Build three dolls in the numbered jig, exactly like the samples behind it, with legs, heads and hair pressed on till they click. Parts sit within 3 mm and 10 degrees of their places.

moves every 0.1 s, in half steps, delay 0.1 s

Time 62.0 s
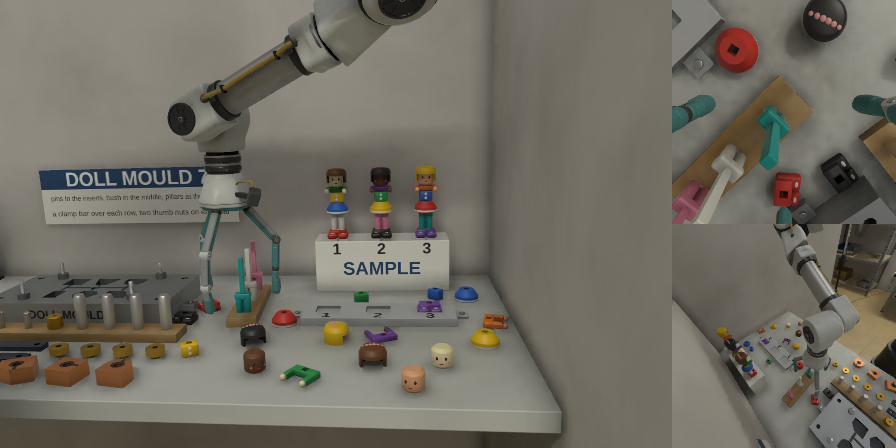C510 R453568479500600500403500475135t500426700i564537700m436537700e517453428

R497514499
R497528499
R498536496
R499532498
R501520497
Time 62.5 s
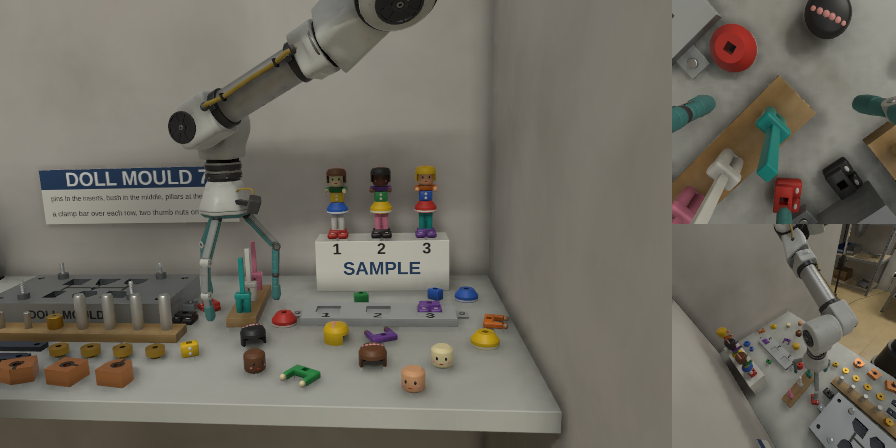C510 R453573479500600500403500475135t500426700i564537700m436537700e515456429

R497510499
R498504510
R498500523
R499500537
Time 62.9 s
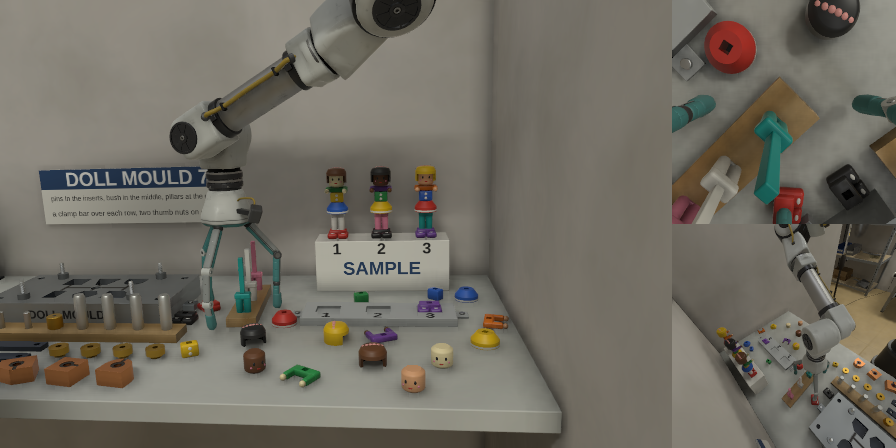C510 R453575480499600500403499475134t500426700i564537700m437537700e515457429

R497498547
R498498553501500497500
R499498555m497501500
R498498553
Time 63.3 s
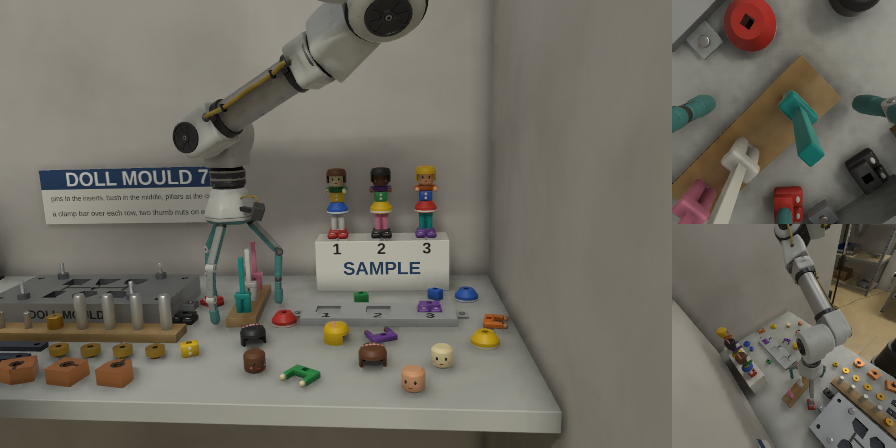C510 R453575487500600500403500475134t500426700i564537700m437537700e512459433

R500498552
R499498546e480502526
R500498538
R498498526
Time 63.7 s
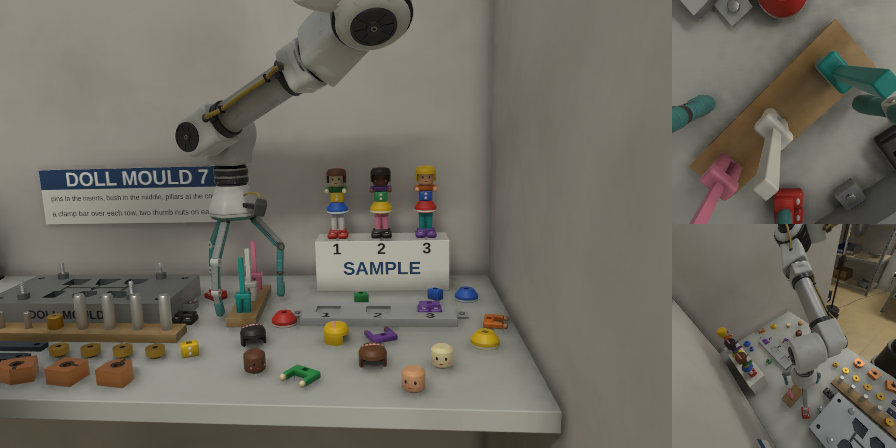C510 R453575495500600500403500475135t500426700i564537700m436538700e509460436

R499496512
R499484503m499499500
R499474498
R498474496m500499500
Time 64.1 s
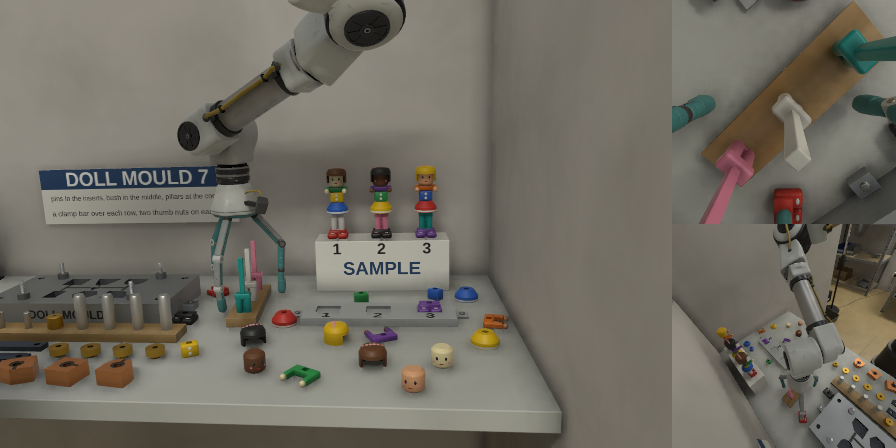C510 R453574499500600500403500475136t500426700i564537700m435537700e508459438

R498484496m501500500
hold
hold
hold
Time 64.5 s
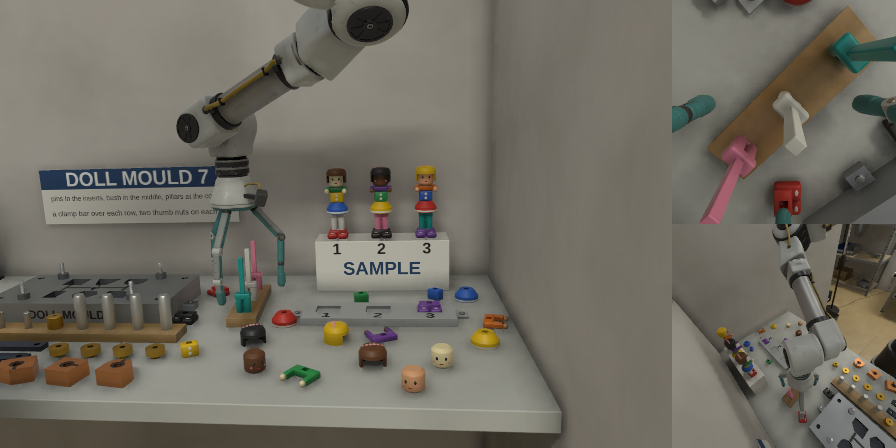C510 R453571499500600500403500475135t500426700i564537700m435537700e508458438

R497478499
R496462500
R490450507
R485454510
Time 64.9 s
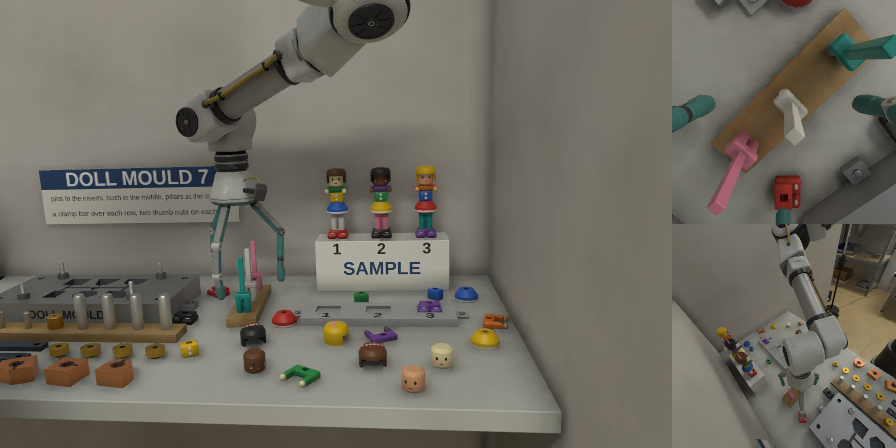C510 R452567499500600500403500475135t500426700i564537700m435537700e509456438

R479462515
R476474519498498501500
R473486521
R473494523
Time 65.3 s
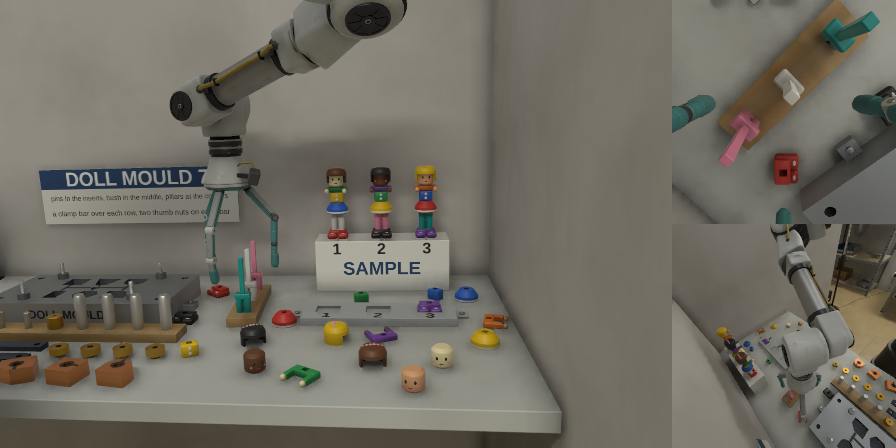C510 R449562502500600500403500475135t500426700i564537700m435537700e508456439

R473502521
R473506523t500502500i499499500m502499500
R473512523t500508500i494497500m507496500
R473514523t500511500i491495500m510494500
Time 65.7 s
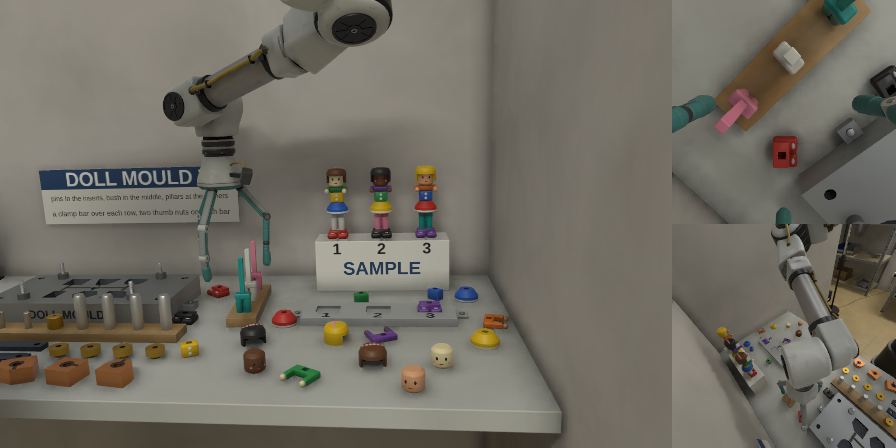C510 R445563506500600499403500474133t500427700i563536700m436536700e504458443

R473518521t500511500i491495500m511494500
R473518521t500511500i491495500m511494500
R474522520t500511500i491495500m511494500
R477522516t500512500i491494500m511494500
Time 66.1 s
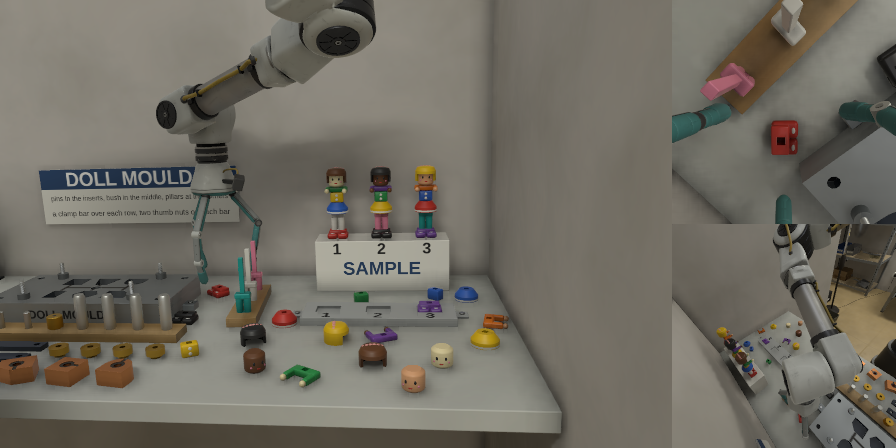C510 R441567510500600499403500474103t500443700i551530700m451528699e499461446

R485516510t500512500i490494500m511494500
Rt500512500i490494500m511494500
Rt500512500i490494500m510494500
Rt500512500i489494500m510494500
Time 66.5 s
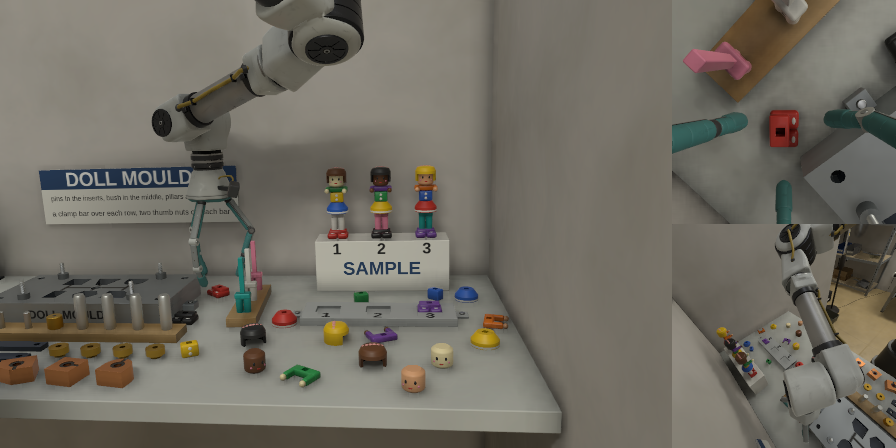C510 R438569512500600499403500474068t500461700i537521700m466519700e496463448

Rt500505500i489494500m504498500
Rt500505500i495497500m505498500
Rt500501500m501500500
Rt500511498i489494497m513493497
